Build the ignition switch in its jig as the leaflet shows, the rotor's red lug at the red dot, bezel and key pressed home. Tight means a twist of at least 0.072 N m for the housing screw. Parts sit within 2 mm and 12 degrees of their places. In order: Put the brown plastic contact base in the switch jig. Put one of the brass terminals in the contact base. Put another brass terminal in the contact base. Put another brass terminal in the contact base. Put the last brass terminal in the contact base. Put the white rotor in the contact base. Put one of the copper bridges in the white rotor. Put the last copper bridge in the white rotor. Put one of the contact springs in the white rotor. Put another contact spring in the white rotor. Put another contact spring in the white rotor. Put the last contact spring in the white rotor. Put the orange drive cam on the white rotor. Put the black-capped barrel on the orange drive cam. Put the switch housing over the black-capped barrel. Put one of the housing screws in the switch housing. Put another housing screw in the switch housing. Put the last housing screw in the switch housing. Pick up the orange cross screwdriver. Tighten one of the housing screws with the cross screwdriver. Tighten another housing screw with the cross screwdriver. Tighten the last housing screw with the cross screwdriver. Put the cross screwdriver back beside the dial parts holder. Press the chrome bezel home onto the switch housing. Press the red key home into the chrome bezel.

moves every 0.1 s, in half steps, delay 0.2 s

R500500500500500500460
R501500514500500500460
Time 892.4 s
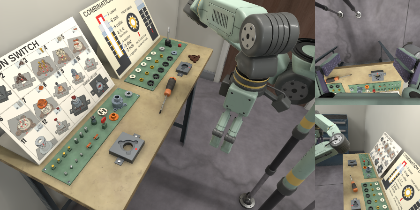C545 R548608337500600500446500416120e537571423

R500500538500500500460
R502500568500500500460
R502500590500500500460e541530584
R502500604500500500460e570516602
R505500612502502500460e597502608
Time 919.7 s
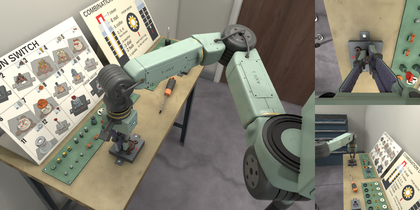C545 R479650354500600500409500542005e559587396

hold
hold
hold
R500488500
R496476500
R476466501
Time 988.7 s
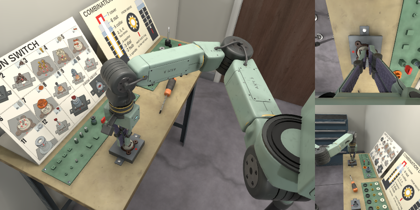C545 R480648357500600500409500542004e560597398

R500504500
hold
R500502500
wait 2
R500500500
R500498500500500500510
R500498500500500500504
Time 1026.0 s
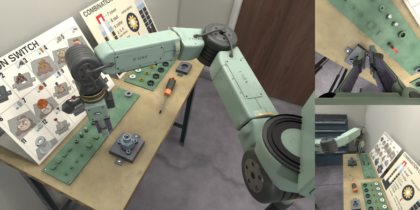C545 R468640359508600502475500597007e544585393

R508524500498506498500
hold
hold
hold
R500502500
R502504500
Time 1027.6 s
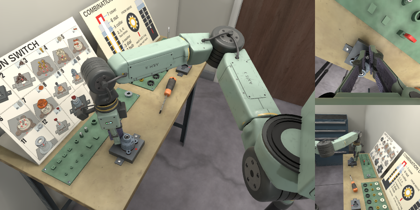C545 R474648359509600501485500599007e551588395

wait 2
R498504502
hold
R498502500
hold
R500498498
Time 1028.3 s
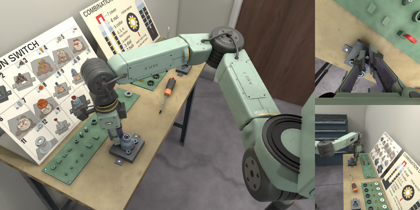C545 R474649359509600501485501599007e550588395

R502498496
R502498498
R502498498500500500500
R502498500
hold
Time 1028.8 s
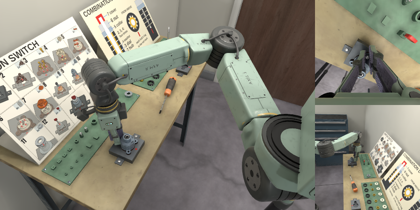C545 R474649359509600501485500599007e551588395

R500498502
hold
R498500500
hold
hold
R500500500
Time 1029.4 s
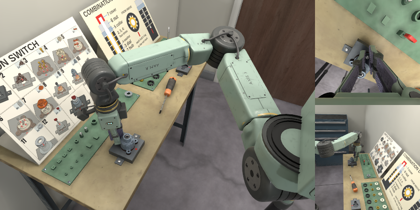C545 R474649359509600501485500599007e551588395

hold
hold
R500500498500500500510
R500498498500500500505
hold
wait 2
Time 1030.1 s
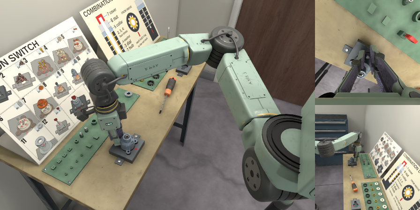C545 R474649358509600502485500599013e550588395

hold
R500488502
R496472502500498500500
R484450503500488500500
R468440504500472500500
R441448512500448500500
R413466515500428500504
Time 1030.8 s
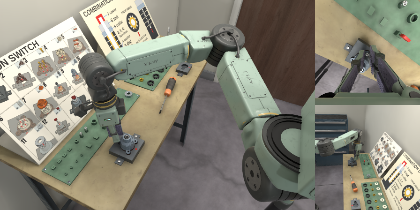C545 R472643359509600502481500598013e550586394

R399490518500420500500
R401512516500418500500
R415536515500424502500
R431556512502436502500
R458560509502456502500
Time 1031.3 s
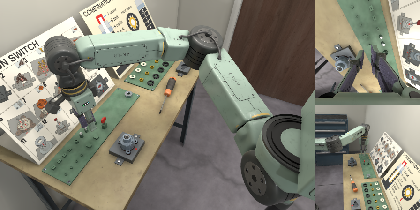C545 R452637363507600505429501571017e532586389

R480548503502476502500
R496530502500490502500
hold
hold
R500500500
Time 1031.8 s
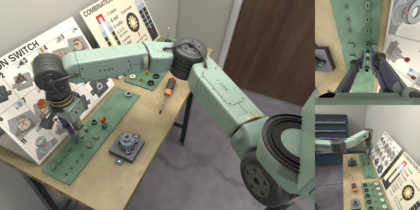C545 R442648364504600508409500542017e525593387

hold
R500506500
R500512502
R500516502
R500514502
R500508500
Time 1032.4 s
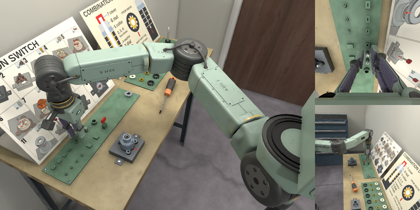C545 R442650364504600508409500542017e525594388

R500504500
hold
hold
hold
R500500500500500500483
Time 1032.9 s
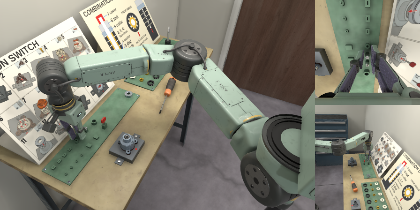C545 R442652365504600508409500542017e525595388

hold
hold
hold
hold
hold
hold
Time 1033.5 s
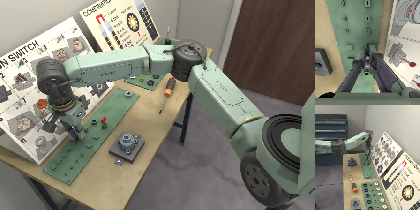C545 R442652365504600508409500542008e525595388

hold
hold
hold
R500486500
R502470500500498500500
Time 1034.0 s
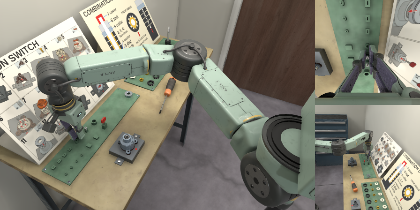C545 R442652365504600508409500542007e525595388

R504446498500490500500
R512430495500480500500
R531416488500464500500
R555416479500450500500
R576434469502440498500e563454514
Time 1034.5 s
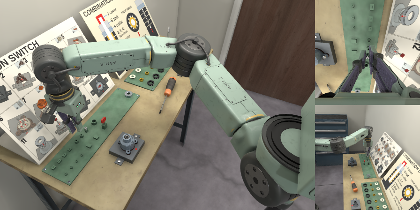C545 R443640364502600508406500533007e526590388

R592460462500434498500e575462517
R602482458500430498500
R604500458498430498500
R602520460498430496500
R596538462500434496500e573522520
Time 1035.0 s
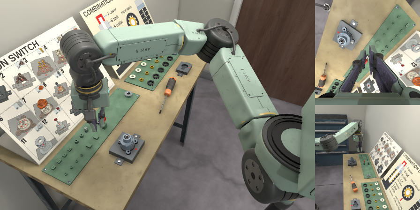C545 R465627355497600509403499477007e543581392

R578560467500444498500e565514512
R553572477500456498500e545524511
R529568488498470498500e525536510
R512552495498482498500
R504528498
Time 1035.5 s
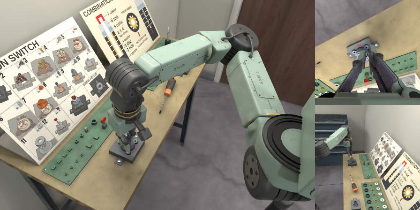C545 R484640347494600507425500434007e560587396

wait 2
R500500500
R500502500
R498506502
R498508504
R498508504
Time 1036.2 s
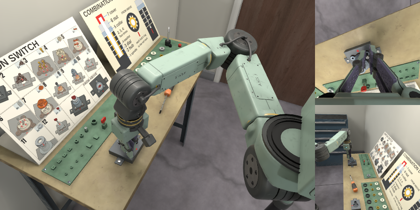C545 R485645347494600506428500430007e561591397

R500508504
R500508502
R500508502
R500506500
R502504500
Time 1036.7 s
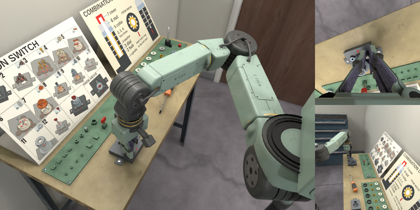C545 R485648348494600506428500430007e561592397

R502504500
R500504500
R500504500
hold
R500506500
hold
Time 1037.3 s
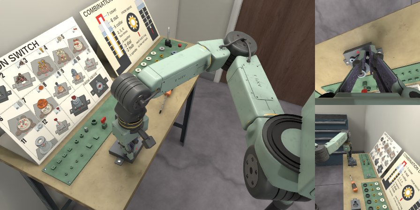C545 R485649348494600506428500430007e561593397

hold
R498504500
hold
R498502500
hold
R500498498
R502498498
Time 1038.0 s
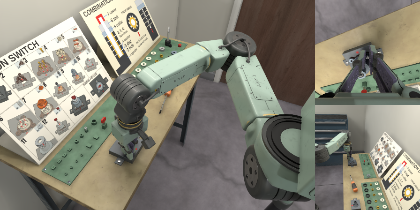C545 R485649348494600506428500430008e561593398

hold
R504498500
R502500502
R502500502
R500498502500500500500
R500498502
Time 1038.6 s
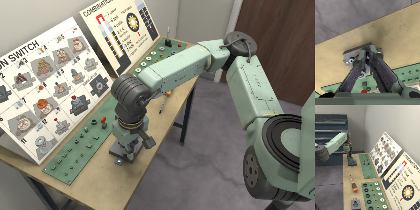C545 R485649348494600506428500430008e562593398

hold
R498500500
R500502500
hold
hold
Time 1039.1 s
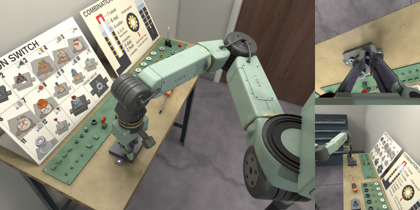C545 R485649348494600506428500430008e562593398

hold
R500500500500500500510
R500498500500500500505
hold
hold
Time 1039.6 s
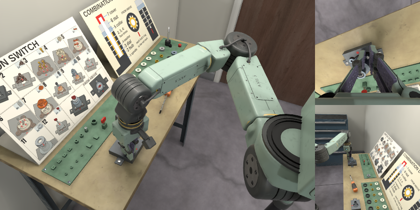C545 R485649348494600506428500430012e562593398

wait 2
R500486498
R500470498500502500500
R498452500500508498500
R492438504498516498500
R477424515496528498500
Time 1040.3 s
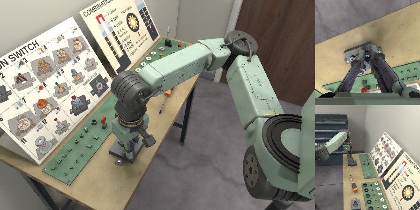C545 R485646348494600506428500430013e562592397

R460422529496540496504
R442436542494550496500
R427454551494556496500
R419476557492560497500
R415492559492560498500
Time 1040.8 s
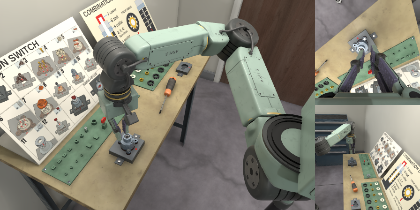C545 R477629353498600504412500453017e557582394

R415512559492562500500
R417526559492562500500
R429550550494558502500
R441568544494554502500
R458580531496544502500
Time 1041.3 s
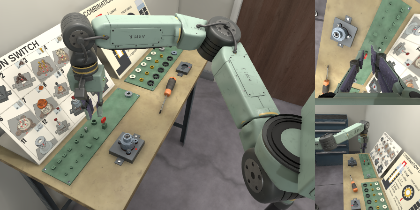C545 R456627368500600496400501505017e543580391

R473582520496534504500
R488568507498522504500
R496548502500512502500
R500524500
R500510500
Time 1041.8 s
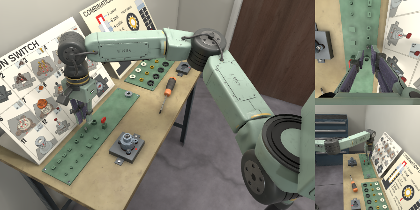C545 R447645375497600492409500540017e538589392

hold
hold
R500506500
R500512500
R500516500
R500514500
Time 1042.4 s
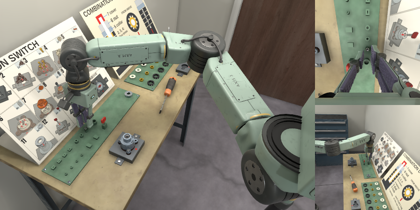C545 R446649375496600492409500542017e538591393

R500508500
R500504500
hold
hold
hold
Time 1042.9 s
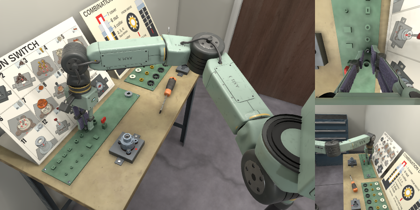C545 R446652375497600492409500542017e538592393

R500500500500500500483
hold
hold
hold
hold
hold
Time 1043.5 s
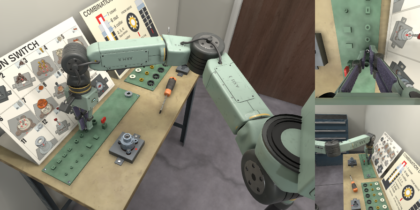C545 R446652375497600492409500542008e538592393

hold
hold
hold
hold
R500486500
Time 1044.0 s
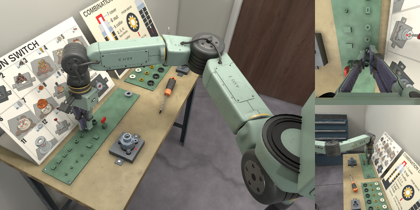C545 R446652375497600492409500542008e538592393

R500470500500502500500
R504446498500510500500
R512430495500520500500
R533418490500534500500
R555418483498548500500
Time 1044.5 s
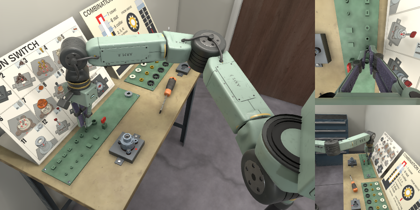C545 R447646375496600492410500545008e538589392

R578436473498560500500
R594460468498566498500e590464504
R604484466498570498500e597486508
R608500465498572498500e599496506
R606520465498570498500e591516506
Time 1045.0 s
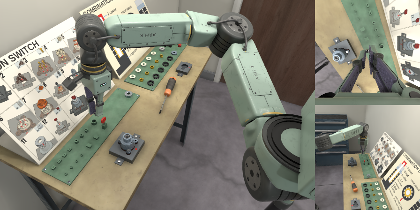C545 R462628369492600495438499579008e554577392

R598536468498566498500e584520503
R579558475498556498500e568518500
R555572481498544498500e546514499
R529568488500528498500
R512552495500516500500
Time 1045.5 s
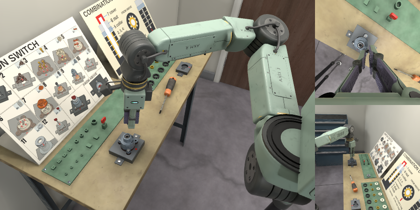C545 R487634361491600500493500600008e578579393

R502526500
R500510500
R500502500500500500500
hold
R500500500
